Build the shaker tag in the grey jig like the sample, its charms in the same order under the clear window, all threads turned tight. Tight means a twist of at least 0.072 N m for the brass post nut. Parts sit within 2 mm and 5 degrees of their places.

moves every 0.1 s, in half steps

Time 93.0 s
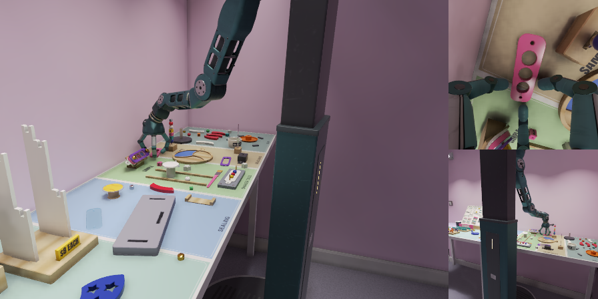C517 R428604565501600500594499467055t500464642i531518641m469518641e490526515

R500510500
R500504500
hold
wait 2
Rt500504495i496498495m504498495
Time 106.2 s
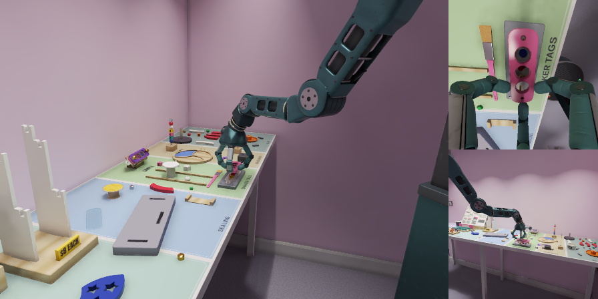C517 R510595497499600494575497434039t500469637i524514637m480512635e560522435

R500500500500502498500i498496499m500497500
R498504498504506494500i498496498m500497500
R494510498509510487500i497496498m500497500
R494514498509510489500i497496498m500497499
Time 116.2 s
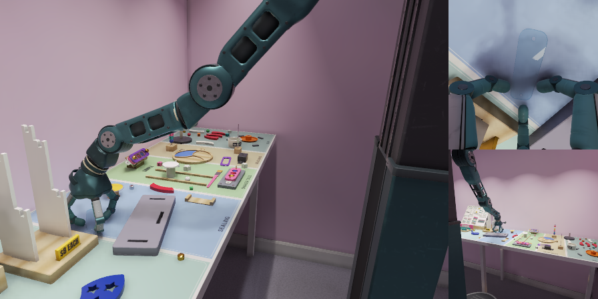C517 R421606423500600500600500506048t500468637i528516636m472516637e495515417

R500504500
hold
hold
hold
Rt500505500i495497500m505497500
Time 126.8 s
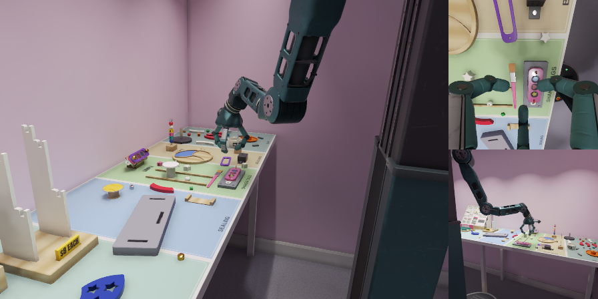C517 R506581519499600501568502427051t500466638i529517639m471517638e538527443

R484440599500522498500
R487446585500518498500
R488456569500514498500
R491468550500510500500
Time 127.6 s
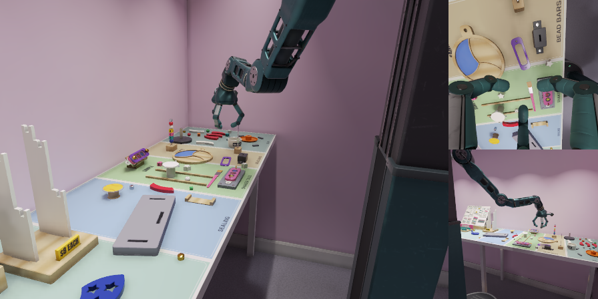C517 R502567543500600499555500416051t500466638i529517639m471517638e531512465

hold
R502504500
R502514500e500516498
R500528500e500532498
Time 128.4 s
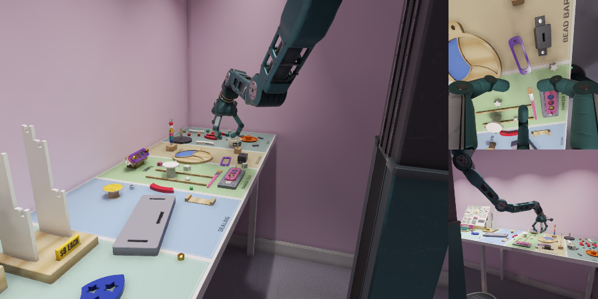C517 R502579542500600500555500417051t500466638i529517639m471517638e531523465

R500546500e500544500
R500544500e500544498
R500542500e500544498
R500540500e500544498
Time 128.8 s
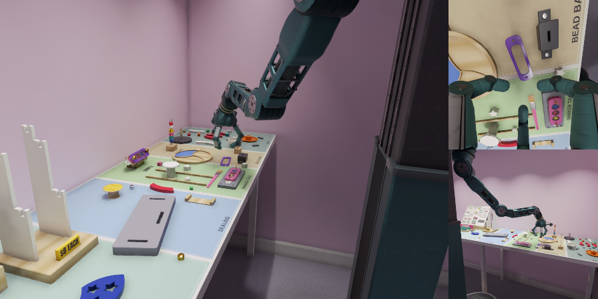C517 R503588543500600500555500416051t500466638i529517639m471517638e532532465

R500540500e500544500
R500534500e500544500
R500520500e500534500
hold
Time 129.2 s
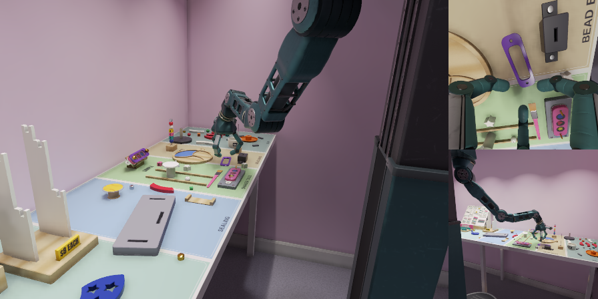C517 R502595543500600500555500416051t500466638i529517639m471517638e532541465

hold
hold
hold
hold
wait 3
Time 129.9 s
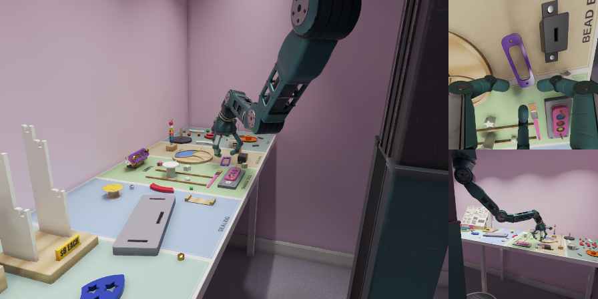C517 R503595543500600500555500416051t500466638i529517639m471517638e532541465

hold
R502516500
R502532502502500500500
R502542502
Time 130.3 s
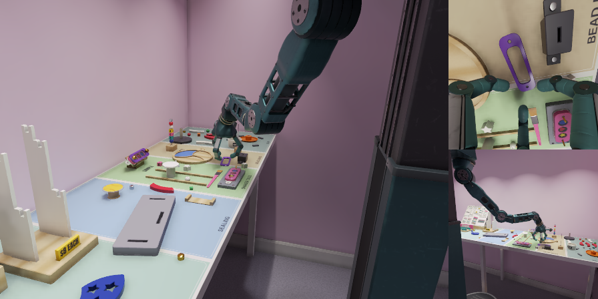C517 R503600543500600500555500416051t500466638i529517639m471517638e532541465

R502542500
R500532500
R500520500
hold
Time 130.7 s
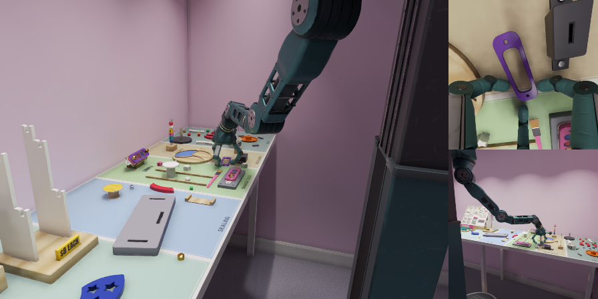C517 R503606543500600500555500416051t500466638i529517639m471517638e532541465

R500504500
hold
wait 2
Rt500506498i495497498m505497498
Rt500512498i490494498m510494498
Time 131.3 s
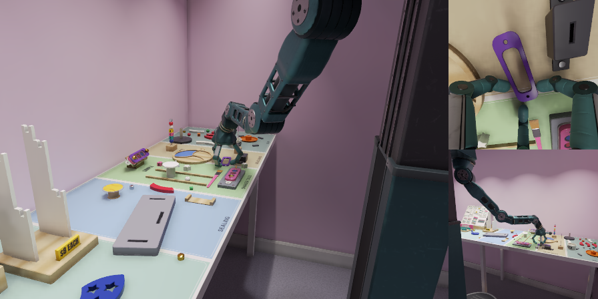C517 R503606543500600501555500416046t500469637i527516638m473516637e532541465

R500502500m510494498
Rt500496501i502501500m505497500
Rt500501499i497498498m500500499
Rt500509496i494497496m502499498
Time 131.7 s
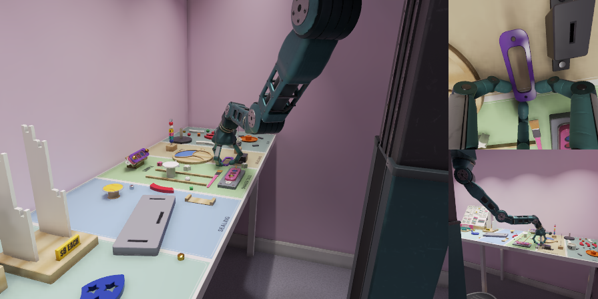C517 R503606543500600501555500416039t500471638i526515638m479512636e532541465

Ri493496496m503498497
Rm504498498
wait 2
R500502500t500507497i493497497m503499499
Rm503499499
Rm503499499
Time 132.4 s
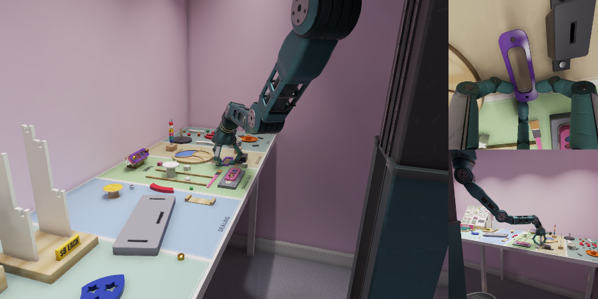C517 R503606543500600501555501416038t500473638i527515638m479512636e532541465

Ri493497497m503499499
Ri493497497m503499499
Ri492496497m504499498
Ri492496496m504499498
Ri491496496m505499498
Ri491496496m505499498
Ri491496496m505499498
Ri491496496m505499498
R500500498i491497496m505500498
R500498498i491497496m505500498
R500492500i492497496m504500498
R500484502t500506498i492498497m504500499
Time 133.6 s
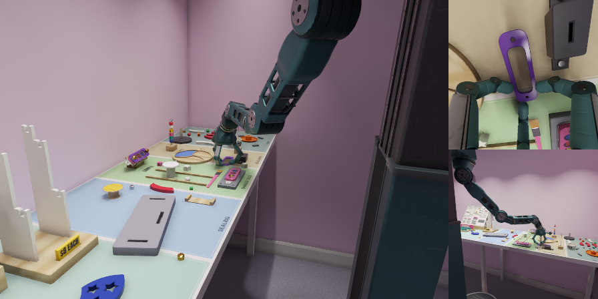C517 R503605543500600501555500417038t500473638i527515638m479512636e532541465

R500478502i492498497m504500499
R500474500i492498497m504500499
R500472500t500506497i492498497m503500498
R500472500i492498497m503500498
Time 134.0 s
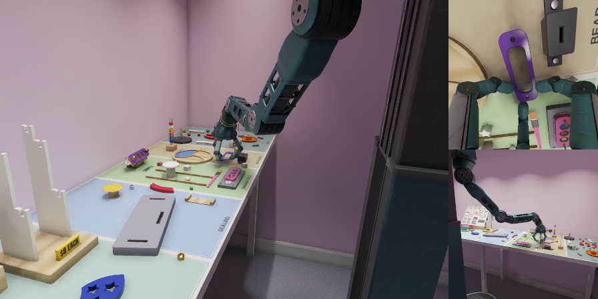C517 R503600543500600501555500416038t500474638i527515638m479512636e532542464

R500480500i492498497m503500498
Ri492498497m503500499
R500498500i492498497m503500499
Ri492498497m503500499
Ri492498496m503500498
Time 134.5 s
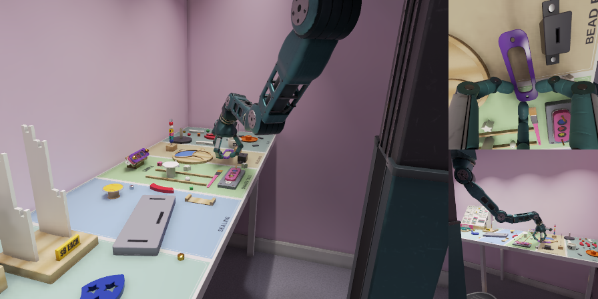C517 R503598543500600501555500416038t500474638i527516638m479512636e532542465

Ri492498496m503500498
R498500500500496500500i492497496m503500498
R498498500500482500500i492497497m503500499
R496498498500462500500i492497497m503500499
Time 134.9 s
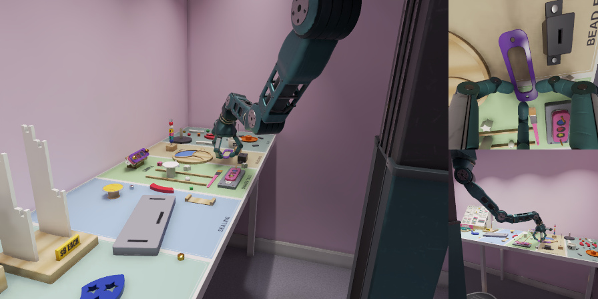C517 R503598543500600501560500420038t500474638i527516638m479512636e532541465

R494496498500438500500i492497496m503500499
R492496497500420500500i492497496m504500499
R492494497506408500500t500506497i491497496m504500499
R492494497512404503500i491497496m505500499
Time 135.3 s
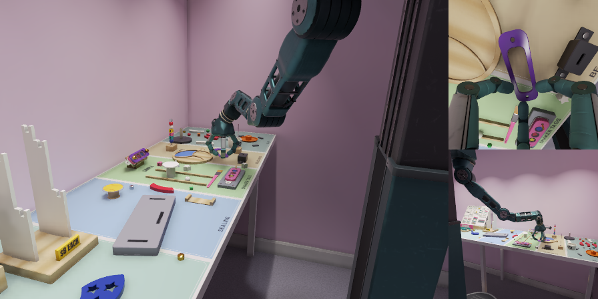C517 R501597542500600502593501463038t500474638i527516638m479512636e533537470

R490494495518404501500t500507497i490497496m505500498
R490492495524404502500i490497496m505500498
R492494495526404498500i490497496m505500498
R492494497526406494500i490497496m505500498
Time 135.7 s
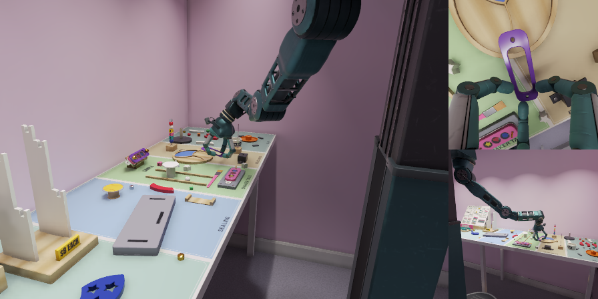C517 R499596542494598516594500533038t500474638i527516638m479512636e534533474

R490494495525406490500i490497496m505500498
R490494495525406486500i490497496m505500498
R490494495523406481500i490497496m505500498
R488494495521406477500i490497496m505500498
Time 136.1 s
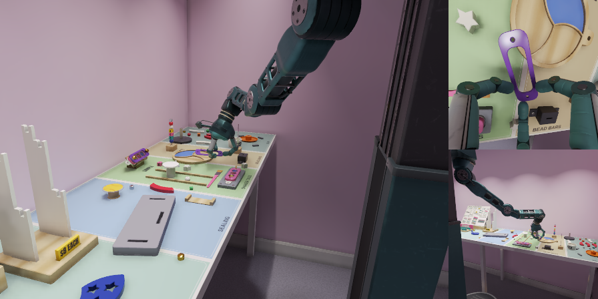C517 R497595541488595528551482584038t500474638i527516638m479512636e530529476

R488492497522406475500i490497496m505500498
R488494497520406473500i490497496m505500498
R490494495518408471500i490497496m505500498
R490492497516408471500i490497496m505500498
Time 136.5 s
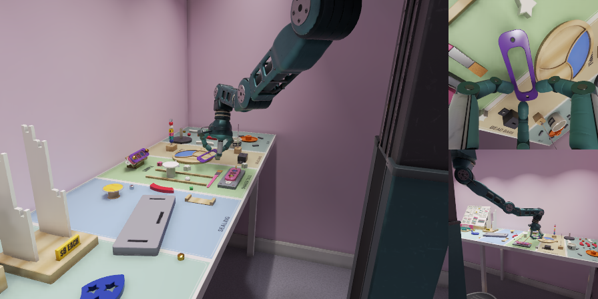C517 R495593541485593532481465592038t500474638i527516638m479512636e523526477

R488494497512408469500i490497496m505500498
R488492497510408467500i490497496m505500498
R488494495508408466500i490497496m505500498
R490494495506406468500i490497496m505500498
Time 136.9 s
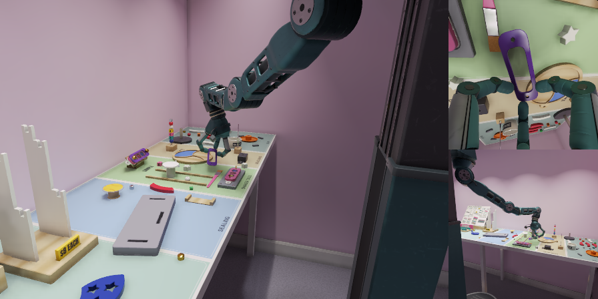C517 R493592540486595529421471554038t500474638i527516638m479512636e516525474

R490494497504406470500i490497496m505500498
R490494497500408470500i490497496m505500498
R490494497496406472500i490497496m505500498
R488494497492406473500i490497496m505500498
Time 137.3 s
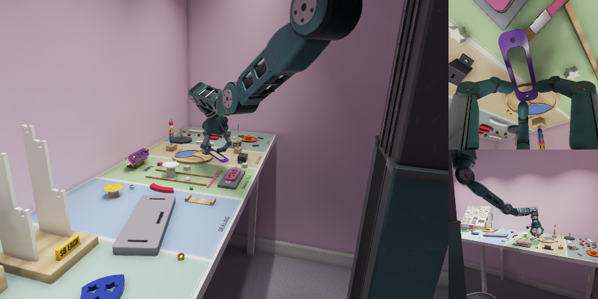C517 R490590539489597520401491489038t500474638i527516638m479512636e513529469

R490494497488406475500i490497496m505500498
R490494497485406477500i490497496m505500498
R490494497485404483500i490497496m505500498
R490494497487404487500i490497496m505500498
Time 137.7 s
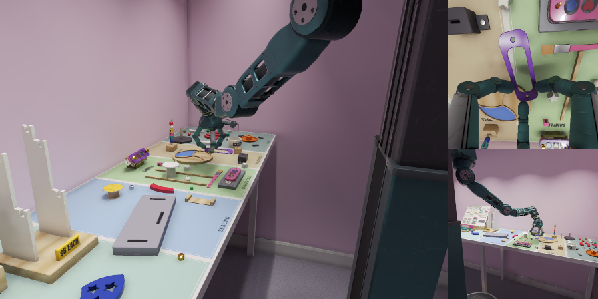C517 R488589538497600504431501427038t500474638i527516638m479512636e513531467

R492494497492404493500i490497496m505500498
R492496497498404498500i490497496m505500498
R492494497500414500500i490497496m505500498
R494494498502426500500i490497496m505500498
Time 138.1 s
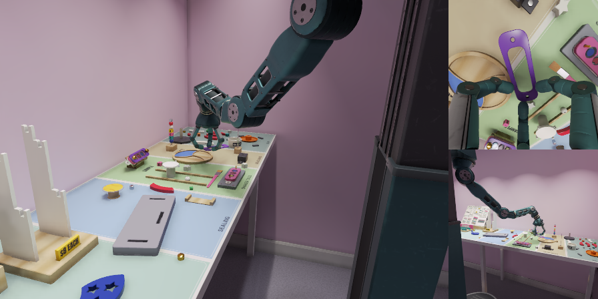C517 R486588538499600499493499400038t500474638i527516638m479512636e518537464

R496496498502444500500t500506497i490497496m505500498
R498500498500460500500i490497496m505500498
R498498500500480500500i490497496m505500498
Ri491497496m504500498
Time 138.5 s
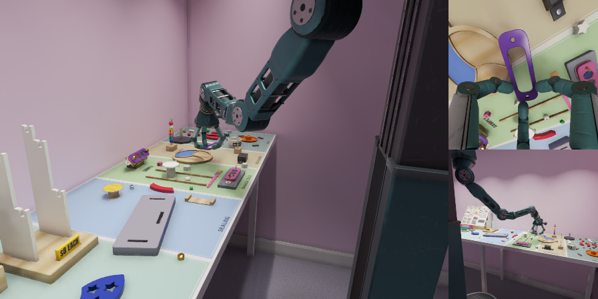C517 R485587538499600500524500403038t500474638i527516638m479512636e520539463

Ri491497496m504500498
R500500498500500502500i491497496m504500498
Ri491497496m504500498
R500500500500500500500i491497496m504500498
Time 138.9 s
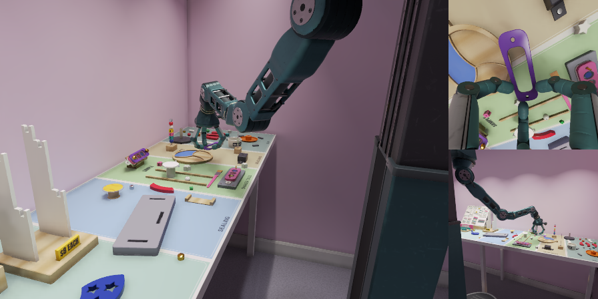C517 R485587538499600500524500403038t500474638i527516638m479512636e521539463

Ri491497496m504500498
R500500500i491497496m504500498 B499500501
Ri491497496m504500498 B493500505
Ri491497496m504500498 B481500514
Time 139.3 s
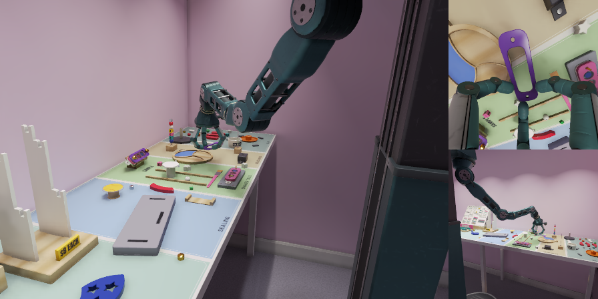C517 R485588537499600500524500403038t500474638i527516638m479512636e521539462

Ri491497496m504500498 B468499524
R506494496i491497496m504500498 B456499533
Ri491497496m504500498 B446498539
Ri491497496m504500498 B439498544
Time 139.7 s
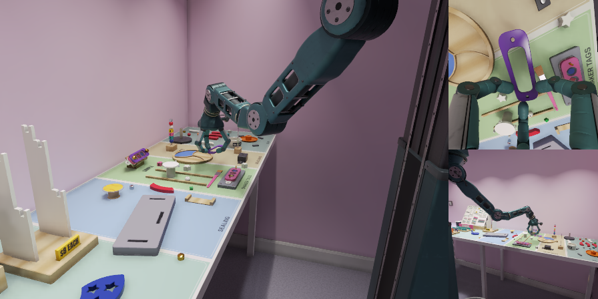C517 R491588524499600500533500405038t500474638i527516638m479512636e533539453

R500500500i491497496m504500498 B437497546
Ri491497496m504500498 B438497545
Ri491497496m504500498 B442498542
Ri491497496m504500498 B448498536
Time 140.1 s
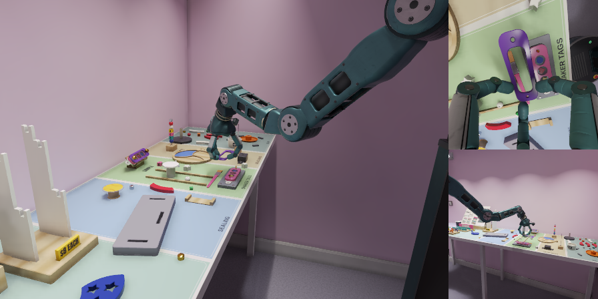C517 R501587506499600500545500411038t500474638i527516638m479512636e552539441

Ri491497496m504500498 B458498531
R498502500i491497496m504500498 B470499523
Ri491497496m504500498 B483499511
R496504502i491497496m504500498
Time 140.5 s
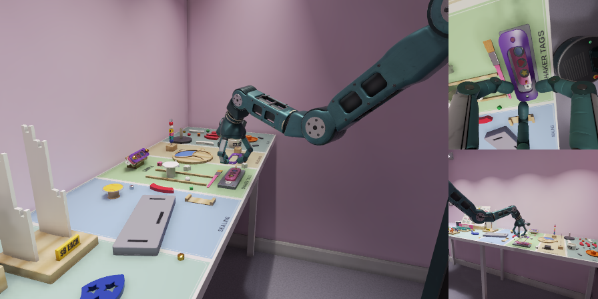C517 R508587497499600500551501414038t500474638i527516638m479512636e563539436

Ri491497496m504500498
Ri491497496m504500498
Ri492497496m503500498
Ri492497496m503500498
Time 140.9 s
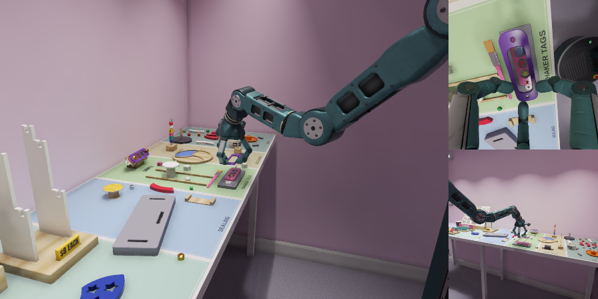C517 R507588498499600500551500414038t500474638i527516638m479512636e563539436

Ri492497496m503500499
Ri492497496m503500499
Ri492497496m503500499
Ri492497496m503500499
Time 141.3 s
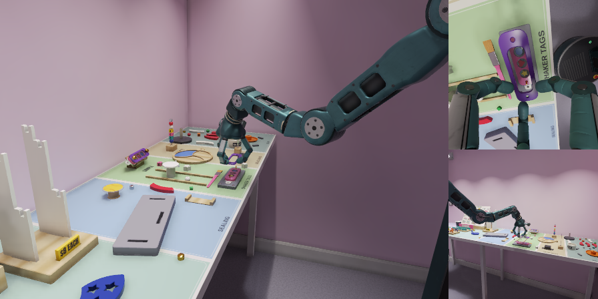C517 R507588497499600500551500414038t500474638i527516638m479512636e563539436

Ri492497496m503500499
R502502500i492497496m503500499 B500500500
R502510500i492497496m503500499
R502522500i492497496m503500499
